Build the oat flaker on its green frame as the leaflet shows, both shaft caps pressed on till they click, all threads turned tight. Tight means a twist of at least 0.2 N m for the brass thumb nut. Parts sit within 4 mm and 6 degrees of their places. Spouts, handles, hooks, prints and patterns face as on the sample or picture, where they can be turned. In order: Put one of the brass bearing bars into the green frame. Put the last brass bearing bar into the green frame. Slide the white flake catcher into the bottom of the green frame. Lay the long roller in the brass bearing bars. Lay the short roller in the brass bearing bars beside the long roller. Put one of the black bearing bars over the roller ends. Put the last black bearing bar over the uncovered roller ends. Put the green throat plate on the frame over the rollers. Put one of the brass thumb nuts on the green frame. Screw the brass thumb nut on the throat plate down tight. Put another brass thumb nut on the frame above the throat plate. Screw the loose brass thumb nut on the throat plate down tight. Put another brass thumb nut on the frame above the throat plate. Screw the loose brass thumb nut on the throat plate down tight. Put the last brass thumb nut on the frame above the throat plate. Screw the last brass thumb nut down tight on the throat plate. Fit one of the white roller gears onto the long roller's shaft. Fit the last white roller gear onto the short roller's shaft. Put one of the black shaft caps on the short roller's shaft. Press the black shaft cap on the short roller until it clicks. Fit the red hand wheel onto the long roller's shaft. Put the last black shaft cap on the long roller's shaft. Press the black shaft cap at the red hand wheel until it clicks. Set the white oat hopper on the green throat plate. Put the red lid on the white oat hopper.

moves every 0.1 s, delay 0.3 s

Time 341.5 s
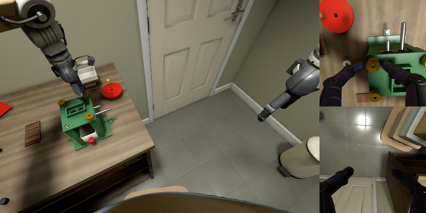C553 R572574304500600500411500455069t500457646i500542647e616493275 L425599343500600500542500409030t500524646i500477647e406516295

L500499498501523500500t500499500i500501500
L500499498501535500500t500489496i500518493
L499499498500547500500t500478489i500533482e507491500
L500499498500555500500t500470484i500543472
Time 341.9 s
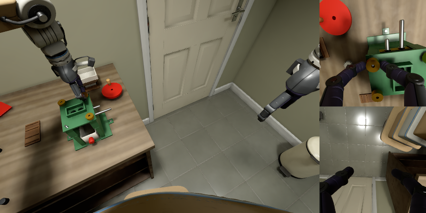C553 R572574304500600500411500455069t500457646i500542647e616493275 L425599343500600500530500405022t500520646i500481647e406515294

L500498498500559500500i500541473
L500498498500559500500i500542473
L500498498500558500500e504500501
L500498498500559500500
